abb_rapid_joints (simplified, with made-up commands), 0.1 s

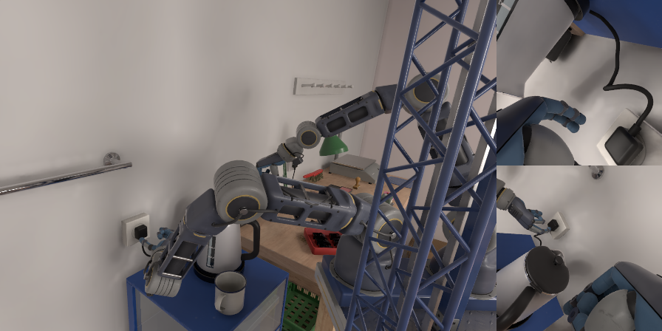R joints -31 28 38 101 -27 16 8, 451 386 320, 3 8 -100, 26 96 9, 0, tips 18 37 68, 15 39 104, 5 36 63, -8 34 56. L joints 107 69 20 90 -92 -73 -71, 373 720 161, 63 78 6, -78 63 3, 56, tips 12 -5 104, 20 -73 105, 5 -73 105, -8 -34 56. Torso joints 674. Camera -433 492 658, 95 -6 -30, -4 -100 7
T_ROB_R: MoveAbsJ [-31.3,27.8,38.4,101.4,-26.9,15.9,8.4], v10, fine, tool0;
T_ROB_R: g_MoveTo 0.0;
T_ROB_R: Set_thumb [18.2,36.9,67.7];
T_ROB_R: Set_index [14.8,39.1,104.3];
T_ROB_R: Set_middle [5.0,36.4,62.7];
T_ROB_R: Set_ring [-8.4,33.7,55.7];
T_ROB_L: MoveAbsJ [107.1,68.6,19.8,90.4,-92.2,-73.0,-71.5], v10, fine, tool0;
T_ROB_L: g_MoveTo 56.2;
T_ROB_L: Set_thumb [12.3,-4.6,104.4];
T_ROB_L: Set_index [19.8,-73.3,105.4];
T_ROB_L: Set_middle [5.0,-73.5,105.4];
T_ROB_L: Set_ring [-8.5,-33.7,55.5];
Set_torso [674.0];

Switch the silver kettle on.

T_ROB_R: Set_thumb [18.7,37.7,67.9];
T_ROB_R: Set_index [14.3,40.8,104.8];
T_ROB_R: Set_middle [5.0,36.4,62.6];
T_ROB_R: Set_ring [-8.1,33.4,55.8];
T_ROB_L: MoveAbsJ [107.3,68.3,19.7,90.8,-92.4,-73.2,-71.6], v40, fine, tool0;
T_ROB_L: g_MoveTo 56.1;
T_ROB_L: Set_thumb [12.3,-4.5,104.4];
T_ROB_L: Set_index [19.4,-73.0,105.4];
T_ROB_L: Set_middle [4.9,-73.7,105.4];
T_ROB_L: Set_ring [-8.5,-33.7,55.7];
